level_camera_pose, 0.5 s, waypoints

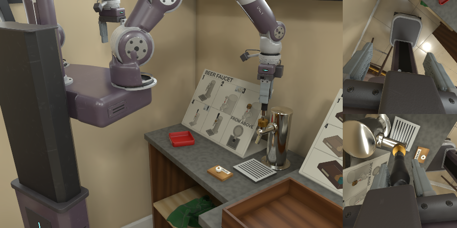R 316 378 1023, 0 100 -1, -47 -1 -88, 42. L -229 212 1258, 0 100 0, 83 0 -55, 94. Base. Camera 674, -1 39 92, 100 2 0
R579594506500600499453499412042 L443553564500600500583500445094 B500500500

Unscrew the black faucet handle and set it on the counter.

R579595506500600499400500501042 L443553565
